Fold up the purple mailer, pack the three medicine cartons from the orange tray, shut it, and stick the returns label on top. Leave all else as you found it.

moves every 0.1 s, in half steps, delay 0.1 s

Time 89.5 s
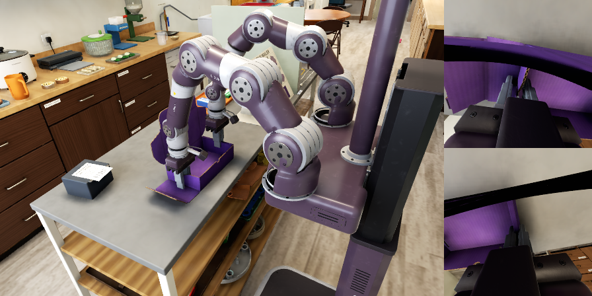C533 R486658502500600500553500585008e523545488 L454668452500600501553500585030e481550429

hold
L501496498500500500520
L496490494
L494482488
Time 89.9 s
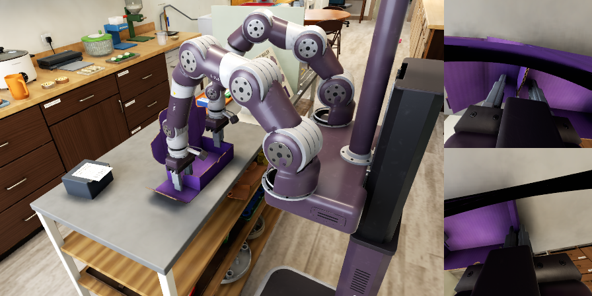C533 R486658502500600500553500585008e523545488 L454667452500600500553500585050e481550429

L497474492
L499472497
L501480498
hold
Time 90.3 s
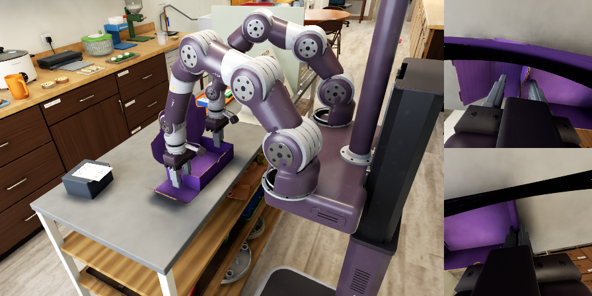C533 R486658502500600500553500585008e523545488 L453662451500600501553500585050e482547427

hold
L502500501
hold
hold
L501466498503500499500
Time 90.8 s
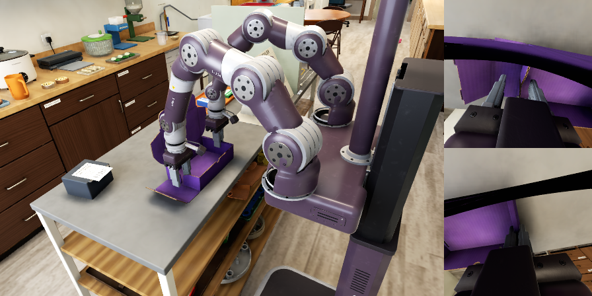C533 R486658502500600500553500585008e523545488 L453662451500600501553500585050e483546427

L499436493504500497495
L481434466506500496500
L459452436507500494495
L446474414510500494500
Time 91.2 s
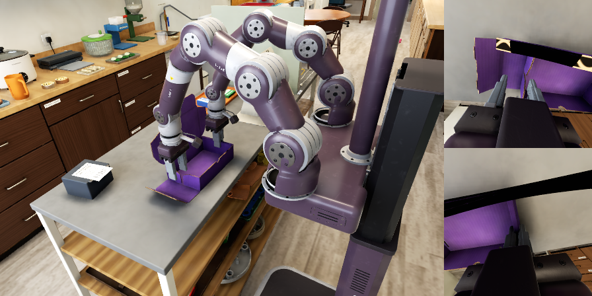C533 R486658502500600500553500585008e523545488 L450651446502600504553496584040e484539421

L443496406510500494495
L446528413513500491500
L454556425516500490495
L471572453515500492500
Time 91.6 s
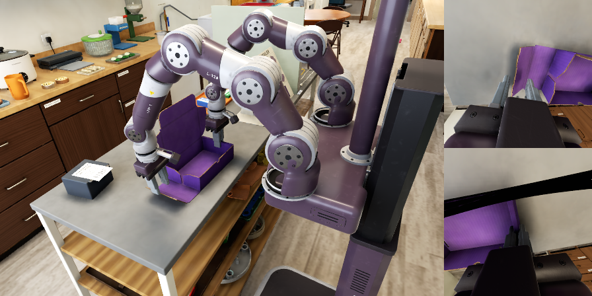C533 R486658502500600500553500585008e523545488 L439653427508599514553484583030e476540408

L491572482512500493495
L505556503510500494500
L516542517507500494495
L519524529509500495500
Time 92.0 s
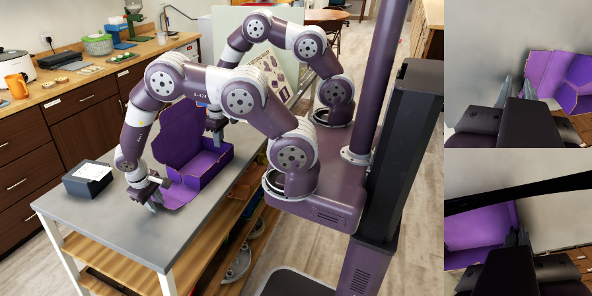C533 R486658502500600500553500585008e523545488 L436666424514596522552473581019e466552402

L522508533509500495495
L528502540509500495500
L536496550507500494495
L545488559507500494495
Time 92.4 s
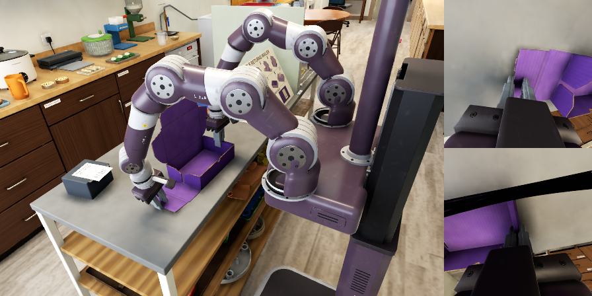C533 R487658503501600501553498585008e524544488 L438667428515595526551470580017e466555404

R502500501500500500500 L501500498500500500500
hold
hold
L503498504505500498503
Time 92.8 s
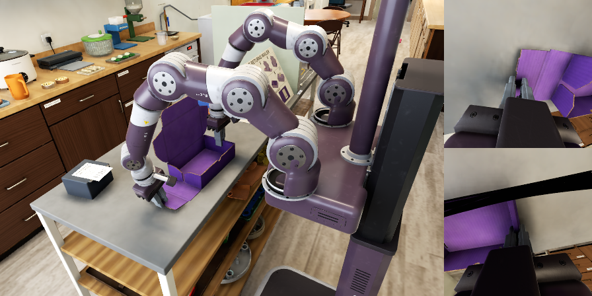C533 R487658504501600501554498584008e524544489 L438667429514596525552472581014e466554405

L506496501503500499500
R504498497 L504498500501498498495
R500498496500498500500 L507504499504498497500
R495500491 L511508496504500495500
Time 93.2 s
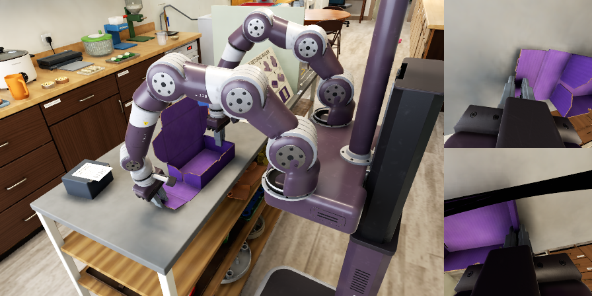C533 R487658503501600502554498584008e524544488 L439667429515595526551470581016e466554404

R493500488497498501500
R493500486497498501500 L510506502501500498505
R493502486 L516504512502500496500
L522502524
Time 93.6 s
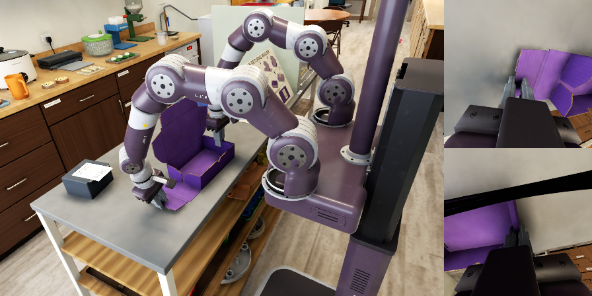C533 R487658503501600502553498585008e524544488 L439667428516595527550469580015e466554403

R494502488 L527502531505500494500
L532504540509500491500
R500500500500500500500 L501500503500500500510
R498502499
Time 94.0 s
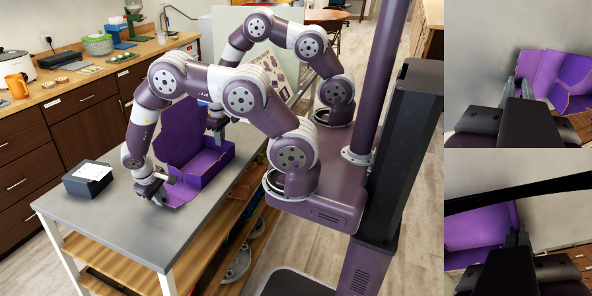C533 R487657503502600503554497584008e524544488 L439665429515596526551470581015e467552405

L496502500503498499495
hold
L504496497502500501495
R504498497500500500500 L503498499502500501500
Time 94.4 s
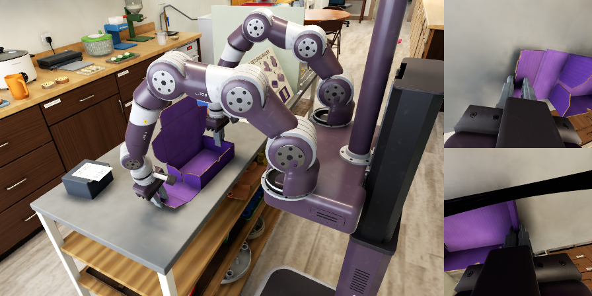C533 R487658503501600502553498585008e524544488 L439666429515596525551471581017e467553405

R498500495499500502500 L505502503503500499495
R495502491496498503500 L510506507504500497500
R494502490 L513510510504500495495
L518514513504500495500
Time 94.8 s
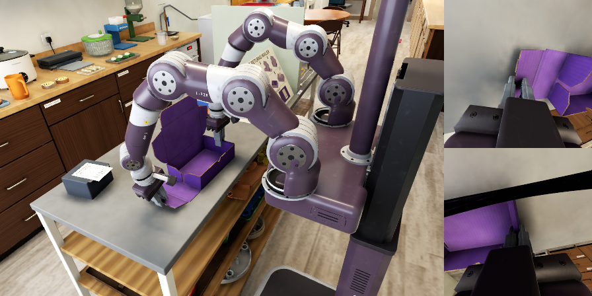C533 R487658503501600501553498584008e524544488 L439666429515595527551469581015e467553404

L520514518504500495500
L523512522505500494500
L526510525
L529510532507500494500
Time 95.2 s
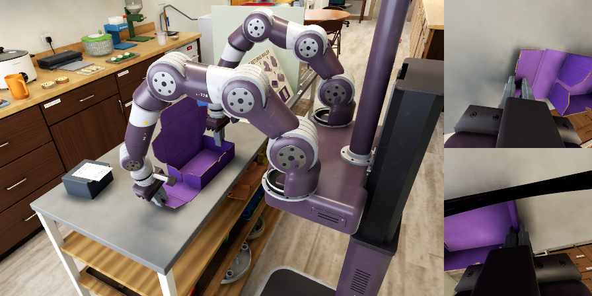C533 R487658503501600502553498584008e524544488 L439666429515595527551469580015e467553404

R493504488 L531510532
L533512533
R501500503500500500500 L498502499499500502500
hold
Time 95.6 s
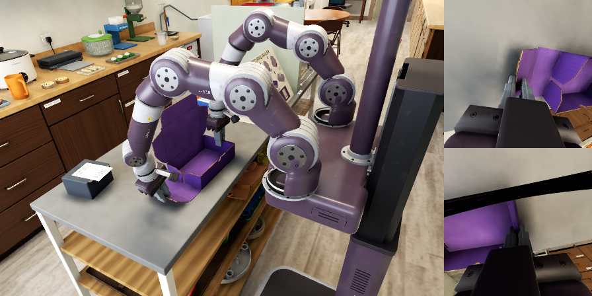C533 R487658503501600502554498584008e524544488 L441663432516594529551467580014e468551405

L489506490496500503500
hold
hold
L501500494496500505512
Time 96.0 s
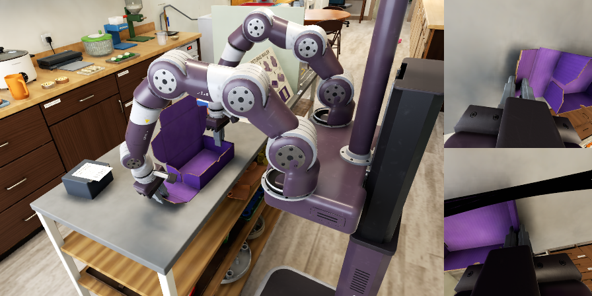C533 R487658503501600501554499584008e524544488 L439664431516594529551467579016e467552404

hold
hold
L501500498
L501492498497500501500
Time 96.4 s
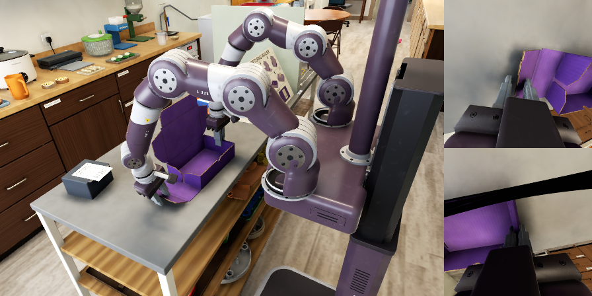C533 R487657503501600502554498584008e524544488 L439665430515595528551468580028e468552404

L501478494496500498500
L498464486494500499500
L493456477490500502500
L491460472488500506500
